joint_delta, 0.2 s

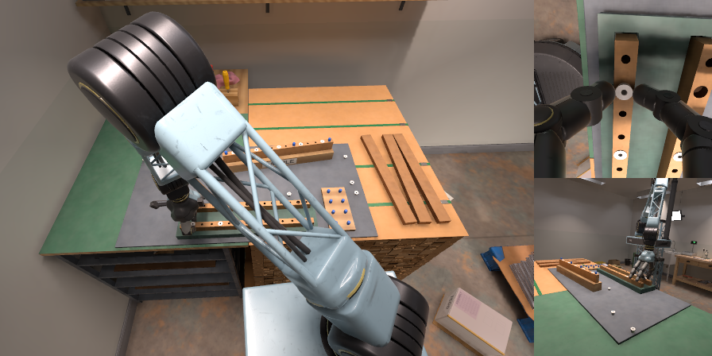R joints -54 44 -12 114 21 24 31, 482 417 86, 0 1 -100, 100 -7 0, 16, tips 0 -20 176, 30 110 168, 0 20 178, -30 111 167. Torso joints 728. Camera 14 196 939, 60 -7 -80, -11 -99 0

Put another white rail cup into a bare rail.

R500494497498497508501507t500496500i500501500m500504500r500501500
